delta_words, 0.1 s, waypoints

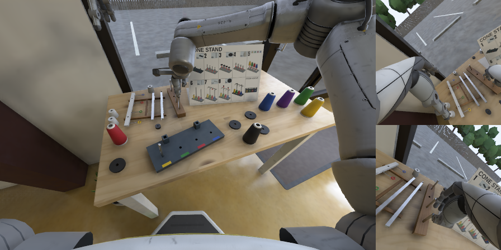R -47 344 517, 0 100 5, -12 -5 99, 18, tips 16 34 134, 26 67 135, 7 68 135, -11 43 71. L -233 65 458, 1 100 0, 20 0 -98, 104, tips 9 10 133, 25 -112 135, 6 -113 135, -11 -113 131. Base. Camera 476, 0 75 67, 100 0 0

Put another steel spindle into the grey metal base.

R down 2 tipaway 0 open 1t500500500i500501500m500501500r500500500 L right 0 cw 1 B500500500
